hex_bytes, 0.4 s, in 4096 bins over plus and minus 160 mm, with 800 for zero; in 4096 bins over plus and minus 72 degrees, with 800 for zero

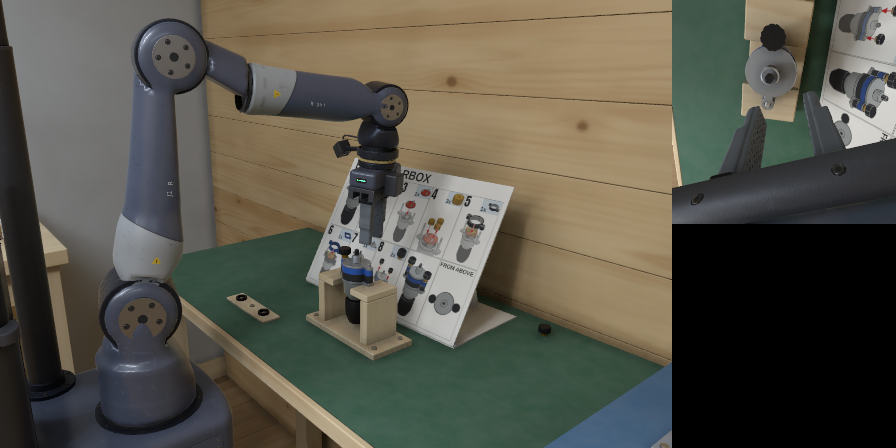R 59 301 975, -6 100 4, 48 0 88, 35. Base. Camera 492, 0 28 96, 100 1 0

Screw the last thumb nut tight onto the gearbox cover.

4AD8258077B3889A5FAD9800800800
